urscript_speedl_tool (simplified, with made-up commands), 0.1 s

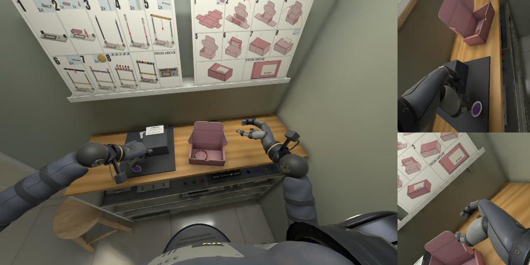R 180 398 379, -81 24 54, 55 0 83, 42, tips 15 19 124, 24 75 125, 6 76 126, -10 40 66, -21 39 59. L -250 525 293, -14 98 12, -69 -1 -73, 11, tips 17 -28 107, 17 -65 108, 7 -44 74, -10 -40 66, -22 -39 59. Base. Head -9 49. Camera 1421, 0 75 66, 100 0 0

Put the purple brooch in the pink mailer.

right: speedl(in_tool([0.000, 0.000, 0.000, 0.00, 0.00, 0.00]), a=5)
right: rq_move(145)
right: set_thumb([0.000, 0.000, 0.000])
right: set_index([0.000, 0.000, 0.000])
right: set_middle([0.000, 0.000, 0.000])
right: set_ring([0.000, 0.000, 0.000])
right: set_little([0.000, 0.000, 0.000])
left: speedl(in_tool([-0.095, 0.103, 0.065, -0.07, 0.10, -0.60]), a=5)
left: rq_move(227)
left: set_thumb([0.000, 0.000, 0.000])
left: set_index([0.000, 0.000, 0.000])
left: set_middle([0.000, 0.000, 0.000])
left: set_ring([0.000, 0.000, 0.000])
left: set_little([0.000, 0.000, 0.000])
set_base([0.000, 0.000, 0.00])
set_head([0.00, 0.00])
